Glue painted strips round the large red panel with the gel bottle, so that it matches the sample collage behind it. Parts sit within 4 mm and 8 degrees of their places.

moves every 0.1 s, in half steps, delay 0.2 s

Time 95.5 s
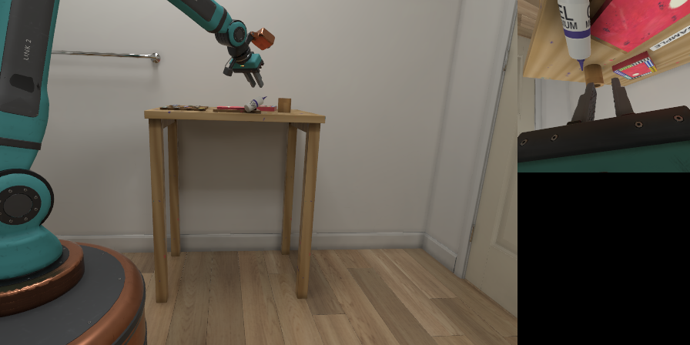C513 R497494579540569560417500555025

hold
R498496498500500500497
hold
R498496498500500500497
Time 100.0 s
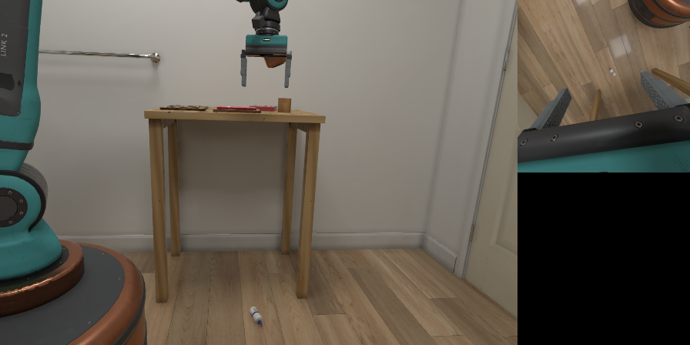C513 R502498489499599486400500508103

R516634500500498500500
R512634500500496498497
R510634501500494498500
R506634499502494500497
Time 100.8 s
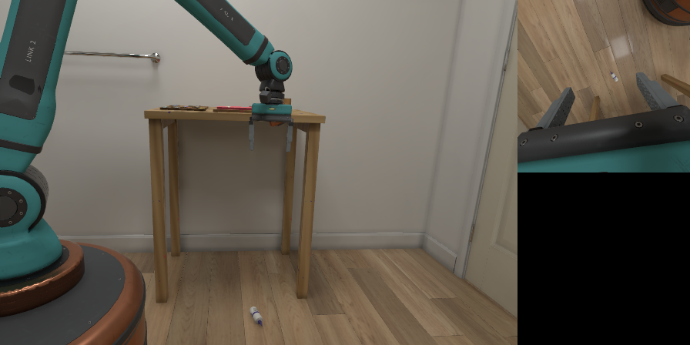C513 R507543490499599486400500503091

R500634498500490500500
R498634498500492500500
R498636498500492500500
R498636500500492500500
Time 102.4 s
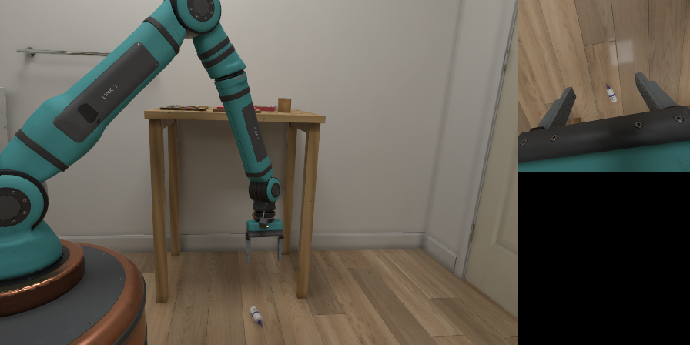C513 R507635501503598483402500483091

R492612576498490498500
R492610576496490499500
R492610578496490499500
R492610578496490499500
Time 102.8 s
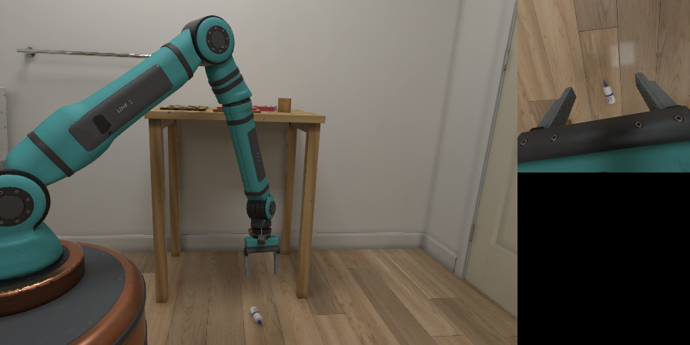C513 R506652511504598481403500478091

R492610578496490499500
R492610578496492497500
R492608576496492497500
R493600571497492496500
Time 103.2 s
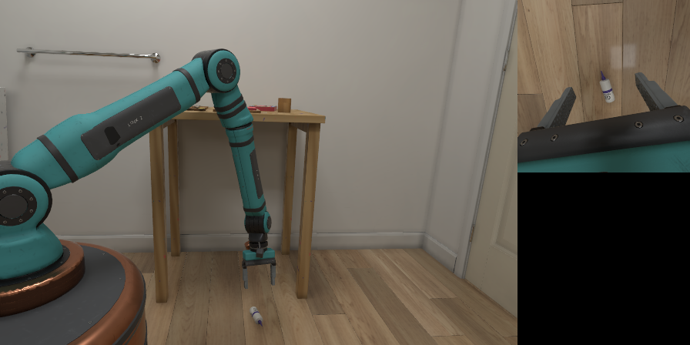C513 R505672524506597478404499472091

R494584559498492498500
R495554539
hold
R499504506
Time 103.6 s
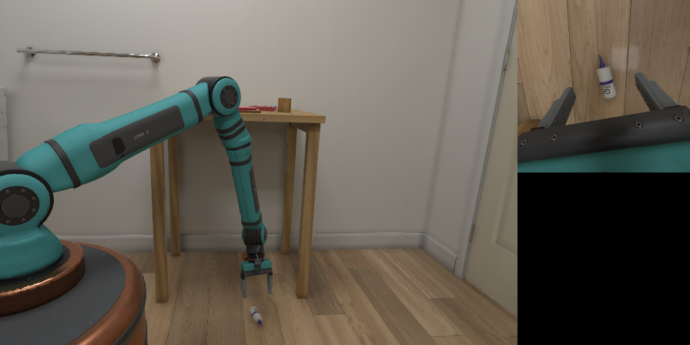C513 R504689536508597475405500468091

hold
hold
hold
hold
hold
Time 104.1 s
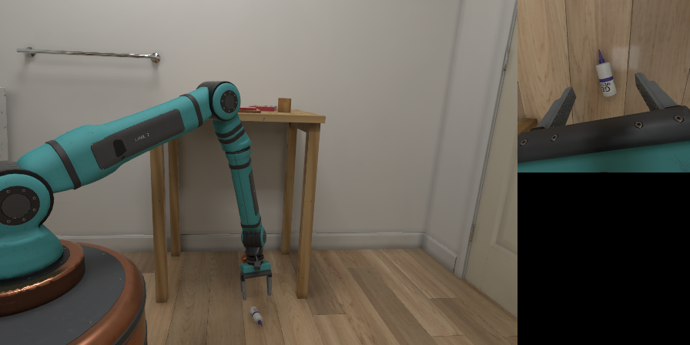C513 R503693539509597476406500467091

R502496500
hold
hold
R500496500
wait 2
R499516504500498500494
R497540510
R494576517500496500494
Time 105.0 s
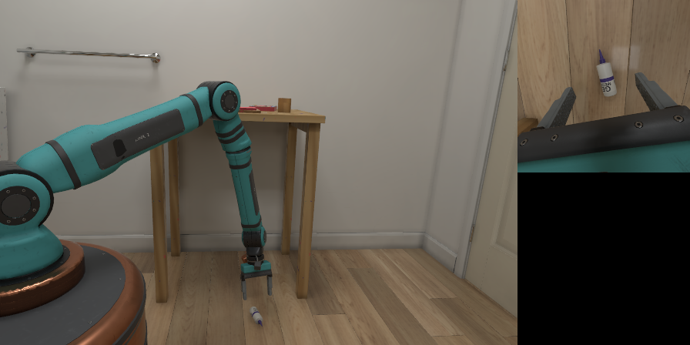C513 R503693539509597476406500467091

R492600519500496500494
R494600515500496500494
R497586508500498498494
R498560502502500498494
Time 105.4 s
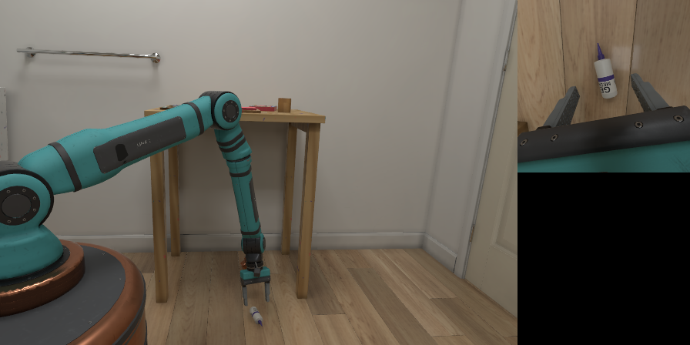C513 R503703541509597475406500465079

R500540500502500498494
R500520500502500500494
R500506500500500500494
R500498502500500500494
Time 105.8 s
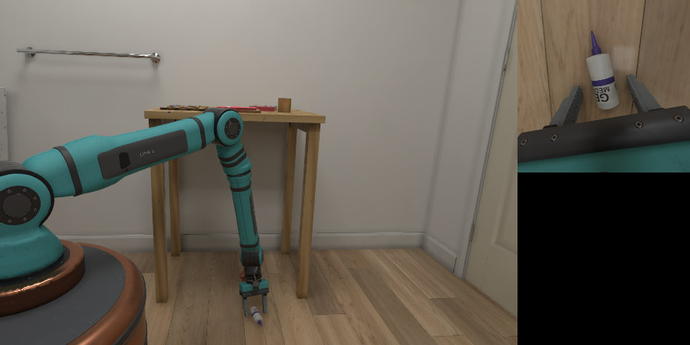C513 R502715542509596475406500465067

R500496500500500500494
R500498500500500500494
R500496500500500500494
R500496500500500500494
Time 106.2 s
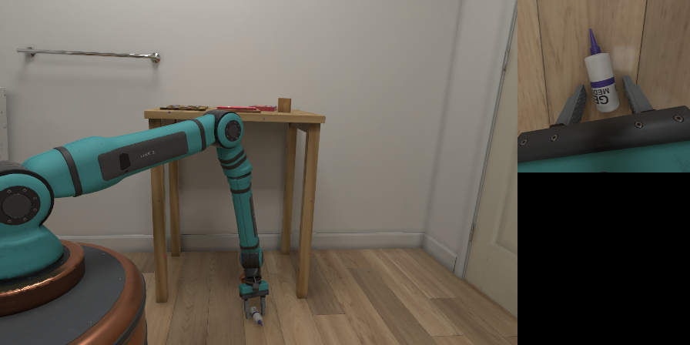C513 R502717542509597475406500465055

R500496500500500500494
R500498500500500500494
R500498500500500500494
R500498500502500500494
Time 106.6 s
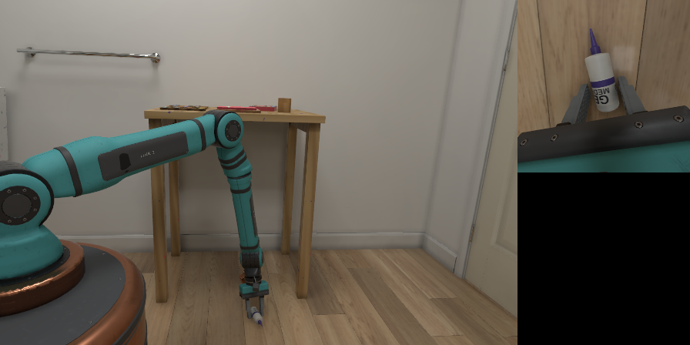C513 R502717542509597475406500465043

R500496500502500500494
R500496498500500500494
R500496500500500500494
hold
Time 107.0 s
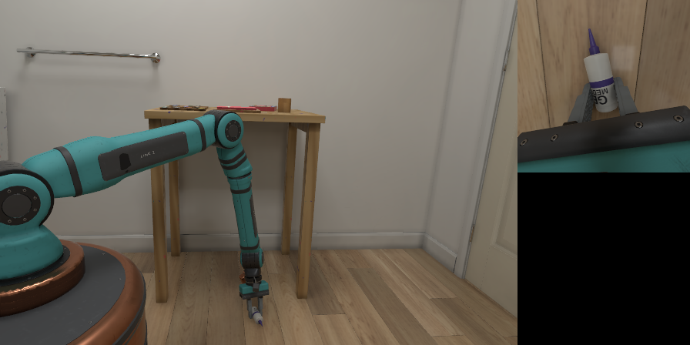C513 R502717542509597476406500465031

R500496500500500498494
hold
hold
R500496500500500500500
hold
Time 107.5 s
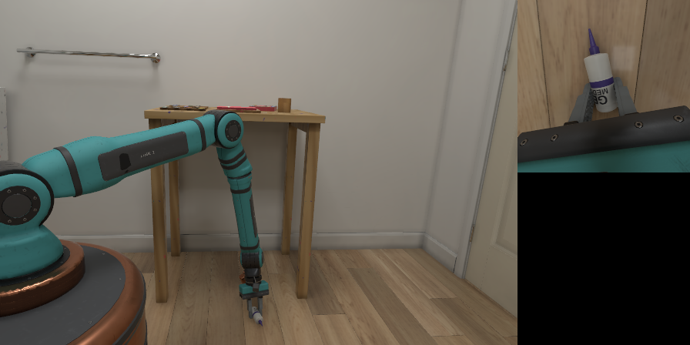C513 R502717542509597476406500465030

hold
hold
R500476500504500501500
R500450500506500503500
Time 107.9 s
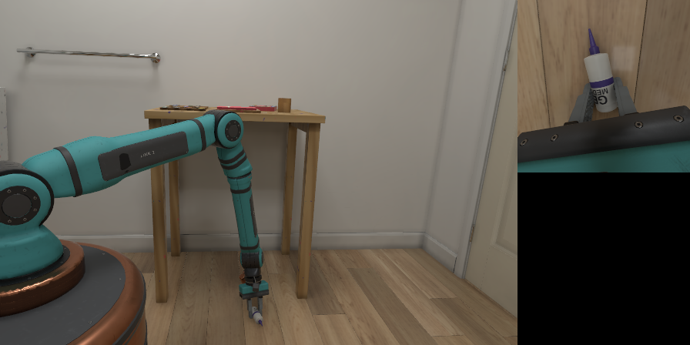C513 R502717542509597476406500465030

R500412502513500504500
R500386500515500506500
R500368498519500506500
R499362492517502508500
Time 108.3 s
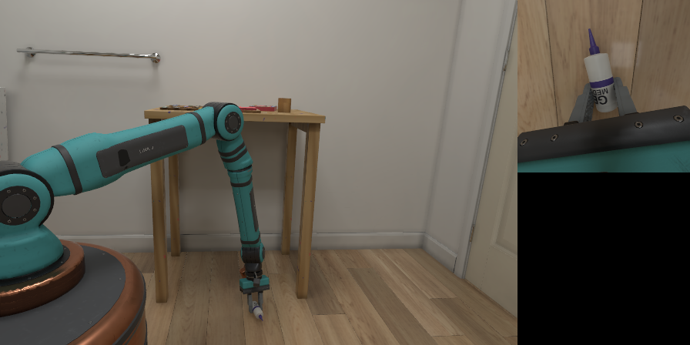C513 R502708542508598480407500464030

R501364478517504506500
R503368461515506506500
R505376443513508504500
R507382430509510505500
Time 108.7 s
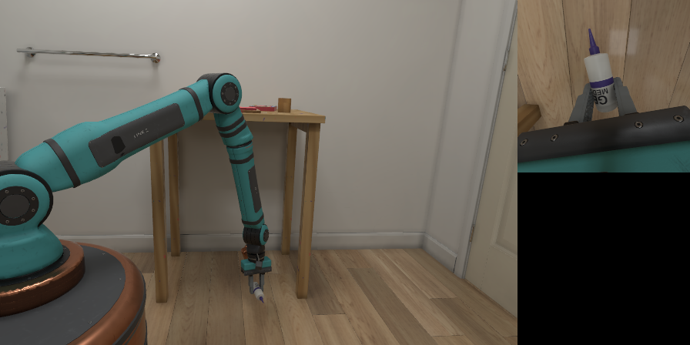C513 R503686541504599491406501466030

R508386420506512503500
R507388416506514503500
R507388416506514501500
R507388416506514501500
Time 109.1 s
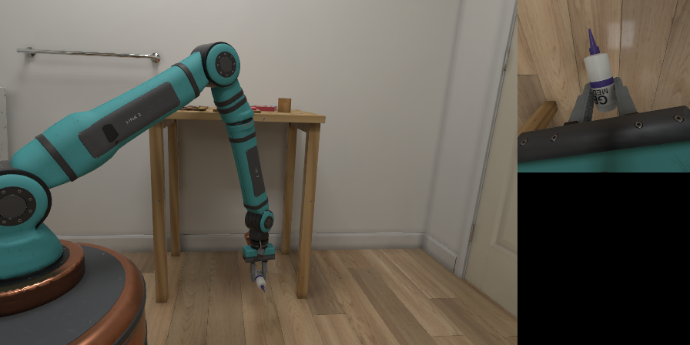C513 R503669531502600496405500470030

R507388416506512501500
R507388416508512503500
R507388418508512503500
R508386420508512503500
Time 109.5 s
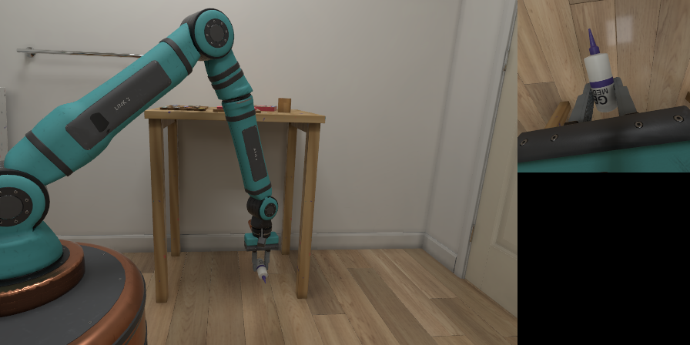C513 R505650517501600500402501478030

R506382427508512501500
R505378433510512501500
R504374441510514501500
R504370451512512502500
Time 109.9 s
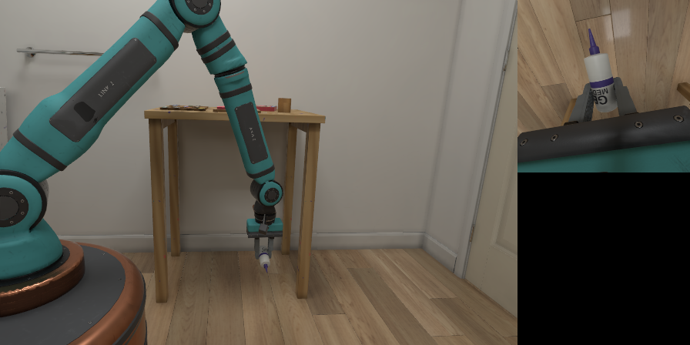C513 R506629502499600506401500486030

R503366461512512502500
R502364469514512502500
R501362480516512502500
R500360486516510500500
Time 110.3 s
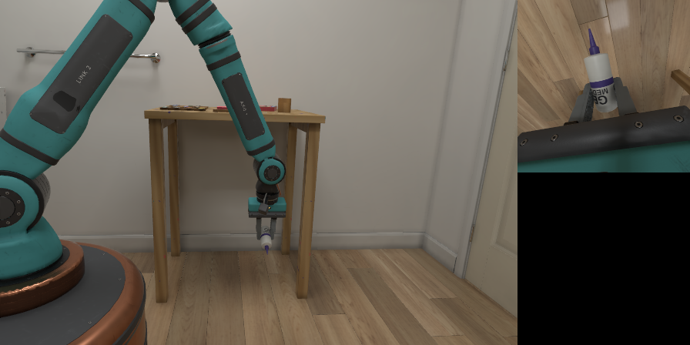C513 R507610494499599513400500492030

R499358494518510500500
R498358498518510500500
R498358500518510500500
R498358502518508500500
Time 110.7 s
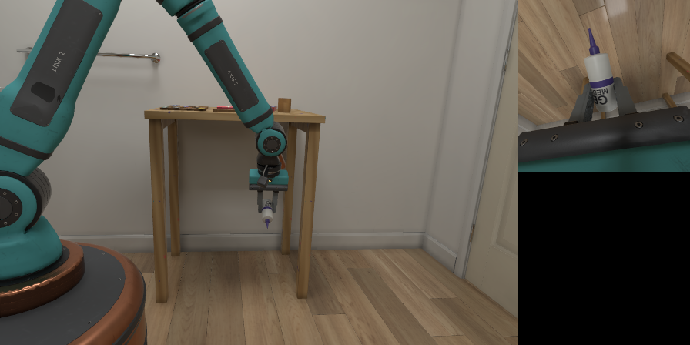C513 R507587492500598522400500499030

R500358502518510500500
R500358500520510499500
R500358500520510499500
R498358502520508499500
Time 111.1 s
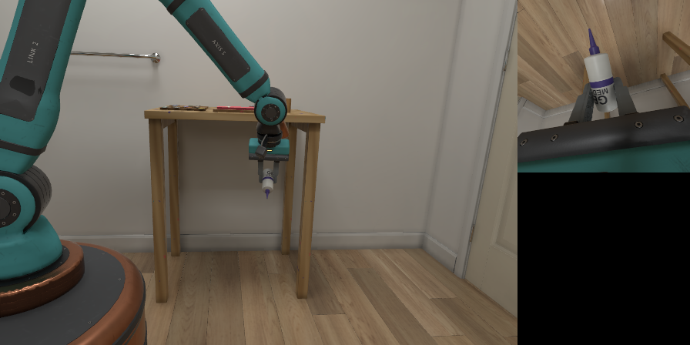C513 R507564492502595532400500504030

R498356502518510498500
R500356502518510498500
R499356506520510497500
R500358512520508497500
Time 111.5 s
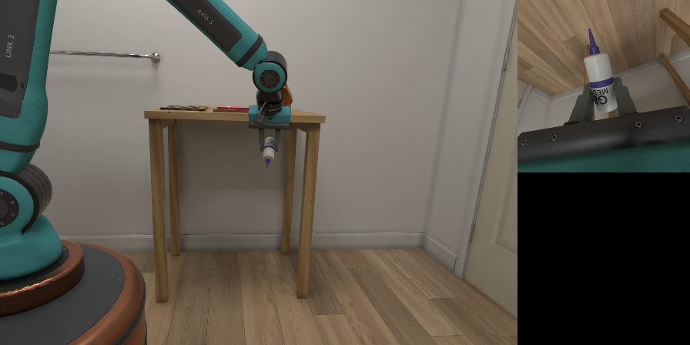C513 R507537492505590544401500511030

R497358521520508497500
R496360529520506497500
R493362539522506497500
R495366551524504495500
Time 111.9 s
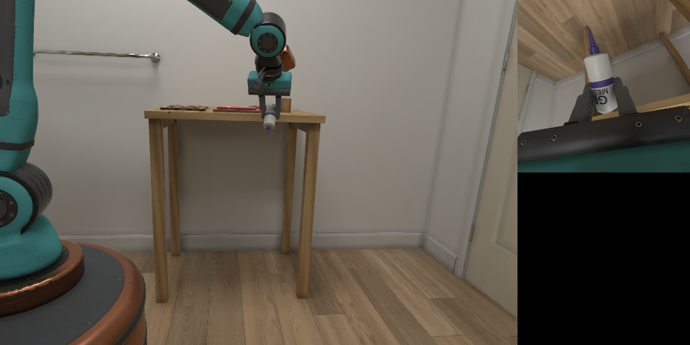C513 R507513495509584553401500516030

R493372568524504495500
R491382582524502495500
R492394596524500495500
R498408607524500495500
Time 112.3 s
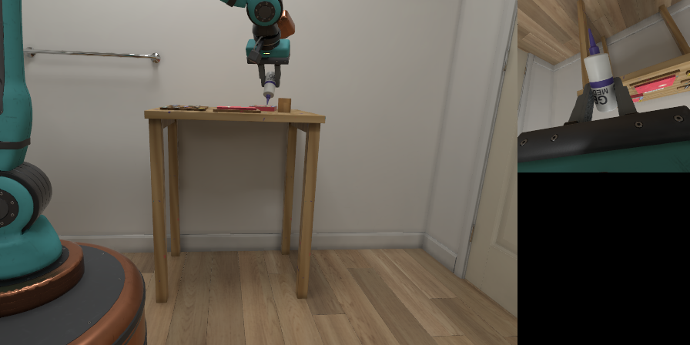C513 R506492504512577563402500519030

R506432620526500495500
R515454631526500495500
R522480634526500497500
R528496636524500497500
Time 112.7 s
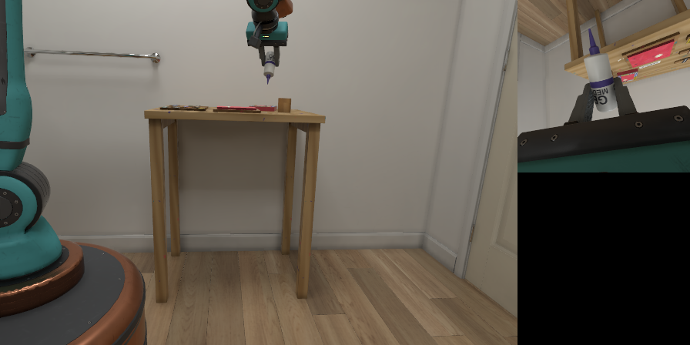C513 R507477522514568572402500519030

R530506635524500495500
R530510635524500495500
R530512635524500495500
R530510635522500495500
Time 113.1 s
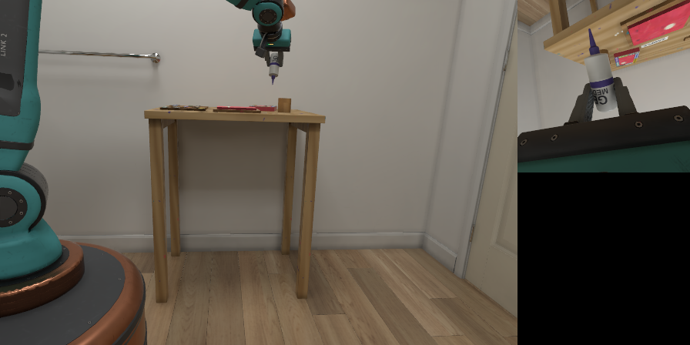C513 R512476545516557581402500519030

R530510635522500495500
R530510635522500495500
R532512635524500495500
R530510635524500495500
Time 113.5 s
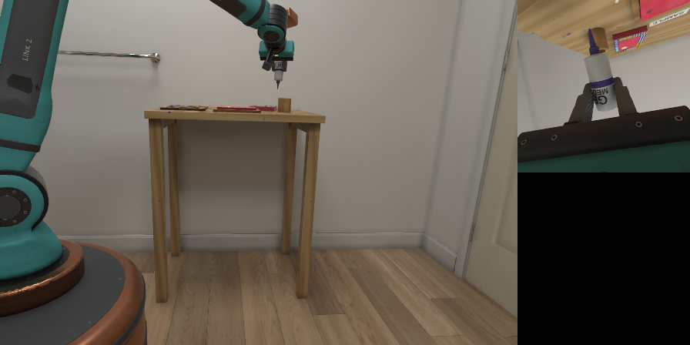C513 R516478566516548586402500519030

R532510635524500495500
R529510625522500495500
R520508588
R510504545
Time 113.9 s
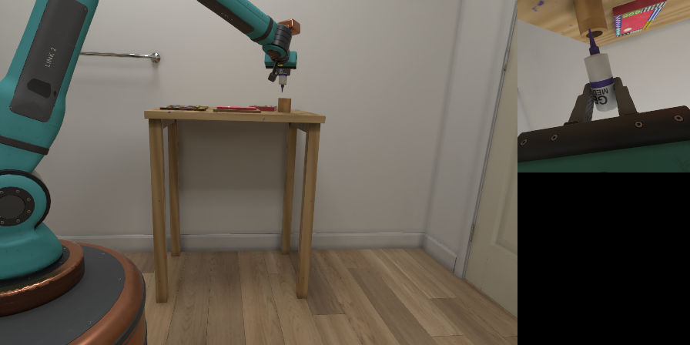C513 R522480591518534592402500519030

R502498512504500499500
hold
hold
hold
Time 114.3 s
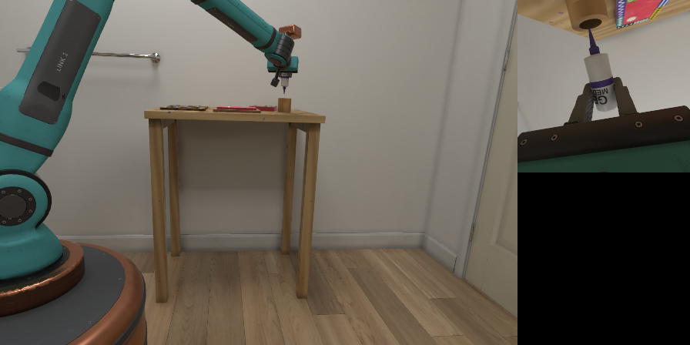C513 R524481600518529594402500519030

hold
hold
R496496499
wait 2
R503498522504502499500
R508500543508502499500
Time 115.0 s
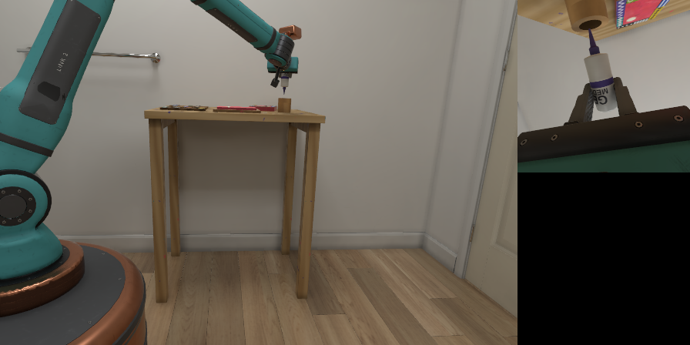C513 R524481600518529594402500518030

R508502545
hold
hold
hold
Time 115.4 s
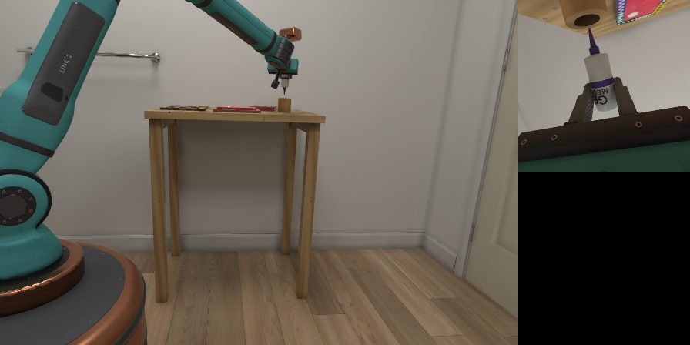C513 R525482606518527595402500519030

hold
hold
R498508498
R498522498
R498544498
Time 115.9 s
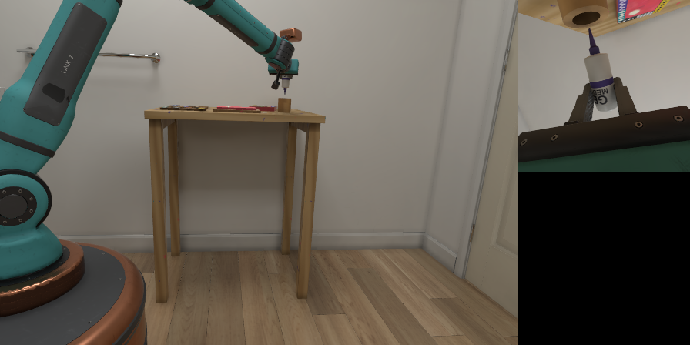C513 R526482606519526595402500519030

R500556500
R500558500
R498550498
R498536498
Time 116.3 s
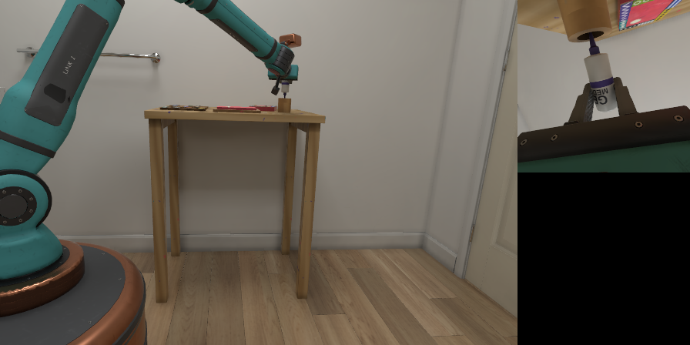C513 R526488606519526595402500519030

R498524498500498500522
hold
R498504498
hold
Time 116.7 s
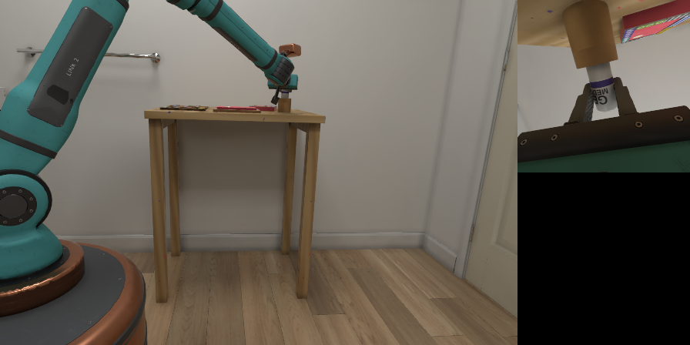C513 R526495606519526595402500519030

hold
hold
hold
R497496496
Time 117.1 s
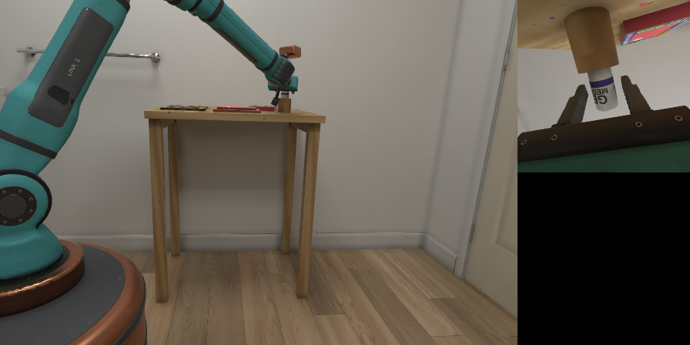C513 R526497606518526595402500518052

R493490481496502499500
R491482461490502501500
R485472449482510502500
R485470449474520505500
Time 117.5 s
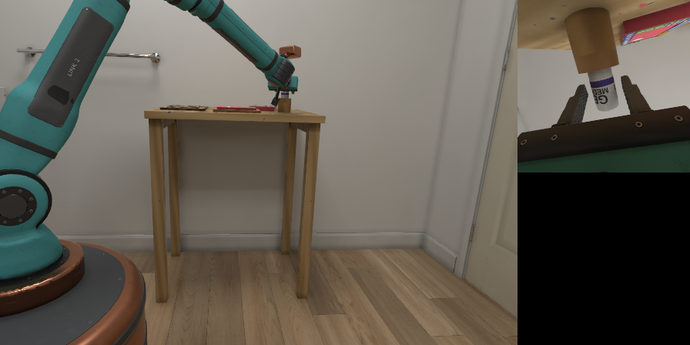C513 R526497606518527595402500519052

R483474464469530508500
R485478476469534510500
R488480487471532510500
R491484495475530509500
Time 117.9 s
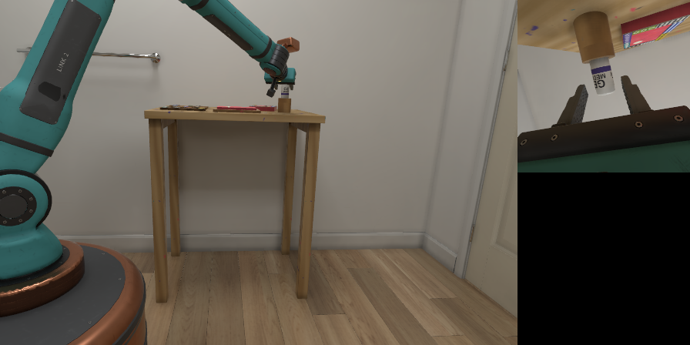C513 R524493598525539589404500527052

R494484497479528509500
R492486499481528509500
R490488499481528511500
R488488502481528511500
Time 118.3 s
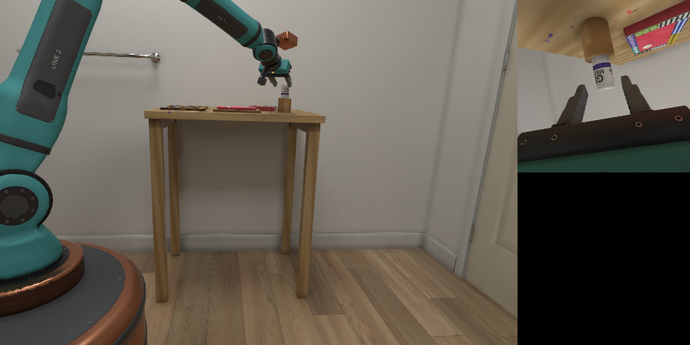C513 R522491597536552577409500542052

R488488502479532513500
R492488499481530513500
R494488499487522508500
hold
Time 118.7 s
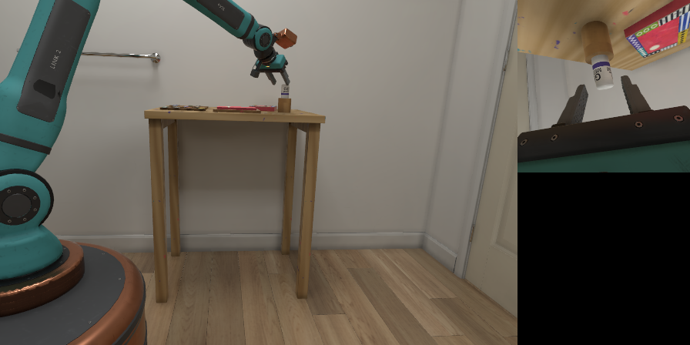C513 R520489597544564563418500558052

hold
hold
R498498498
hold
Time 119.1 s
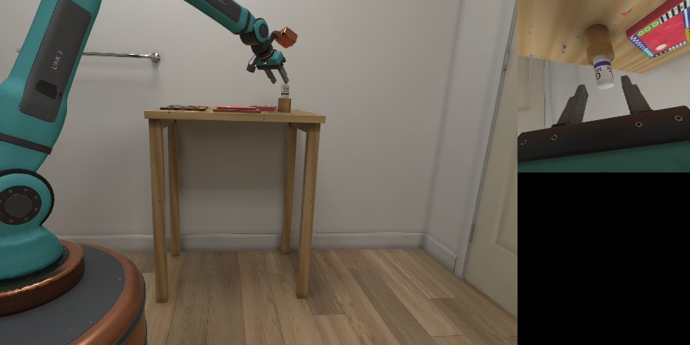C513 R520488597547569554424500565052

R507512509
R519528522
R529544537
R534550542
R529544537
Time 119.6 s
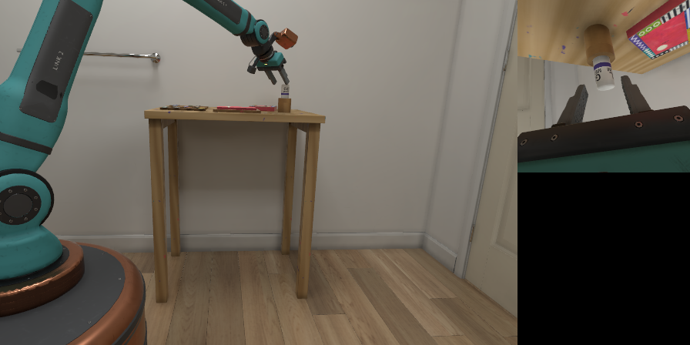C513 R521490598547569554424500565052

R522534527
R512518515
hold
hold
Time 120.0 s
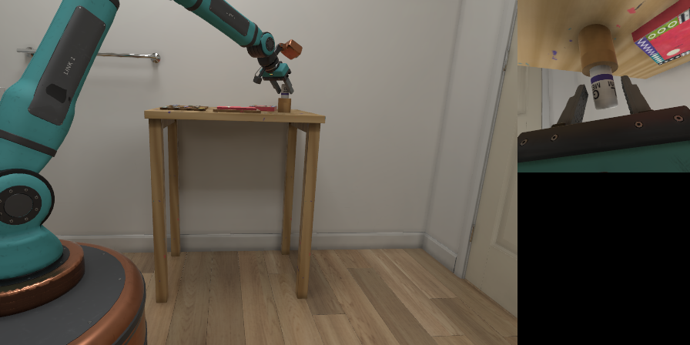C513 R527499605547569554424500565052

R498496500500500500497
hold
R498496500500500500497
hold
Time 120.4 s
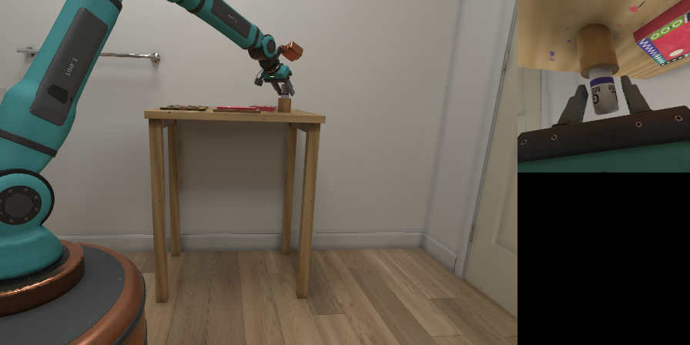C513 R528500606547569555424500565049

R498496498500500500497
hold
R498496498500500500497
hold
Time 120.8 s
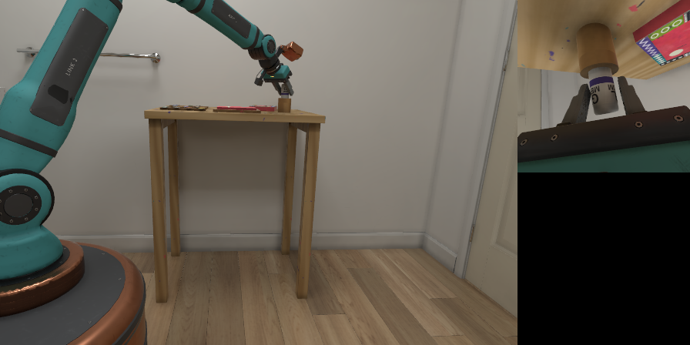C513 R528499606547569554424500565043

R498496498500500500497
hold
R498498498500500500497
hold
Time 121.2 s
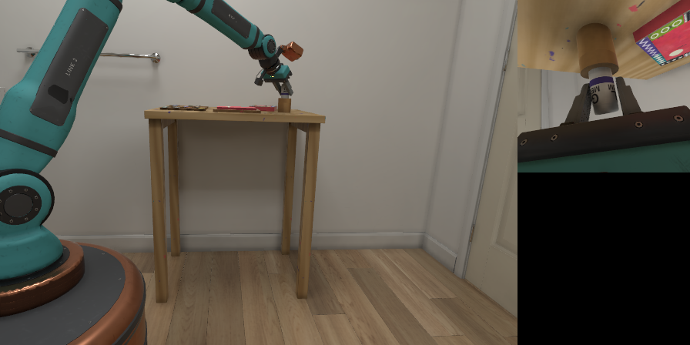C513 R528499606547569554424500565037

R498496498500500500497
hold
R498496498500500500497
hold
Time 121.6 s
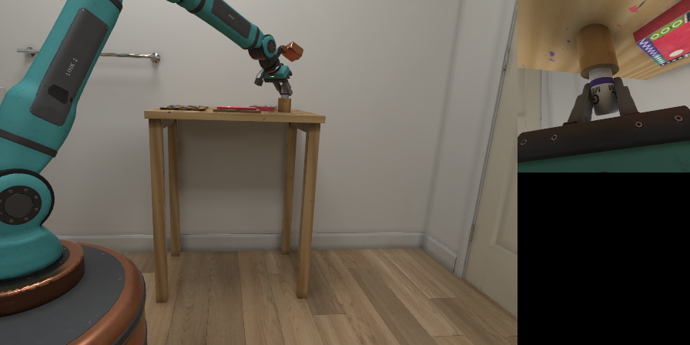C513 R528500606547570554424500565032

R498496498500500500497
R498496498502500500497
R498496498502500500497
R498496498500500500497
R498496498500500500497
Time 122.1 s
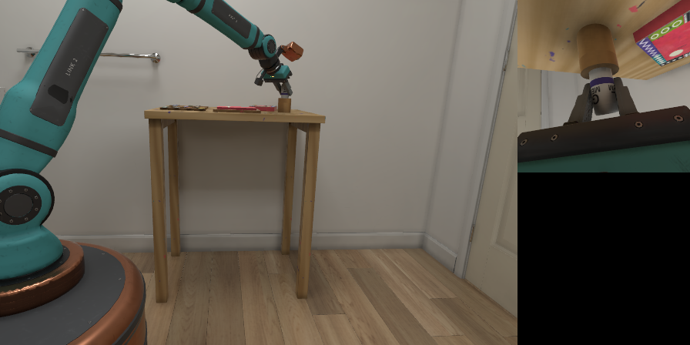C513 R528500606547569554424500565031

R498496500500500500497
R498496500500500500497
R498488498500500500497
R498468498500500500497
R498442498500500498497
R496410497500500498497
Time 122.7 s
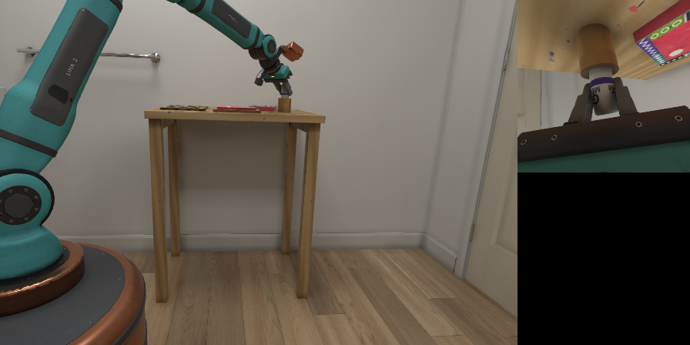C513 R528500606547570554424500565031

R484400488500498500497
R462408469500494500497
R439436448500490500497
R418468430500488500497
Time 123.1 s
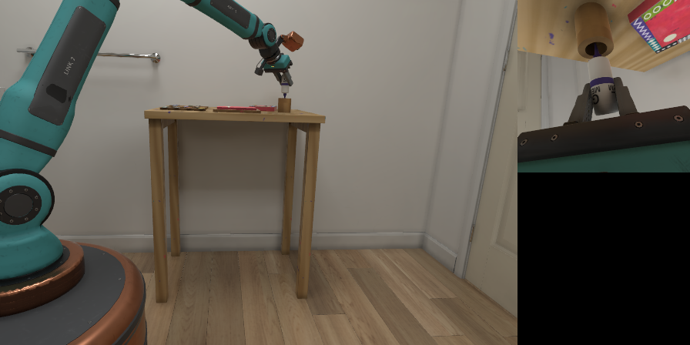C513 R527488606547570554424500565031

R409496423502486500497
R407518422500486500497
R409534423500488500497
R416550428500492500497
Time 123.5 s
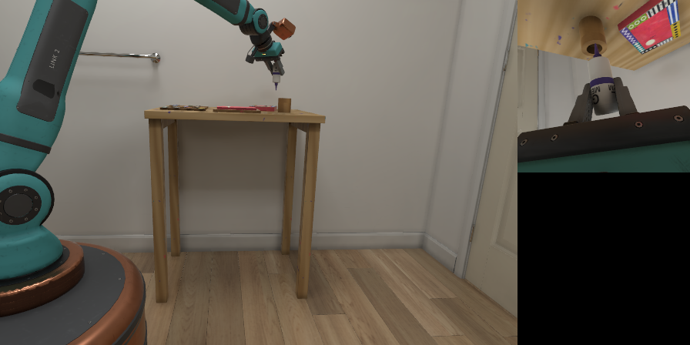C513 R516481596544569557420500560031

R425558435500496500497
R441558447500498500497
R457546461498498500497
R475526479498500502497
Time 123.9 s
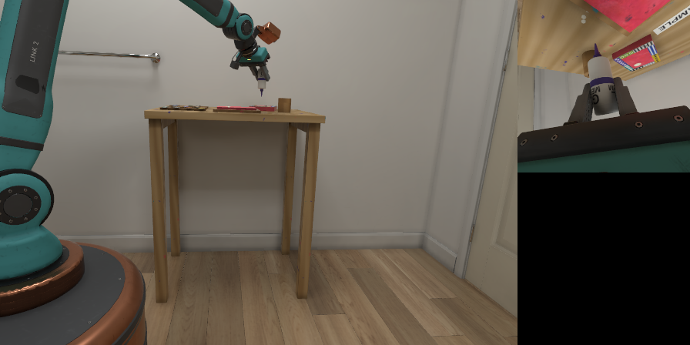C513 R501488584541569560417500556031

hold
R496500497500500500500
hold
hold
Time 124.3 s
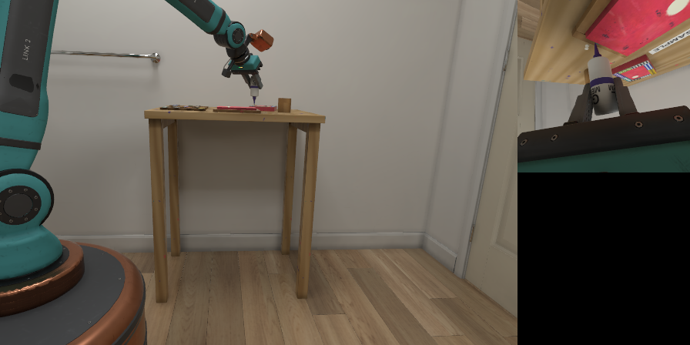C513 R496495579540570560417500556031

hold
R498504498500500500505
R498510498
R498512498
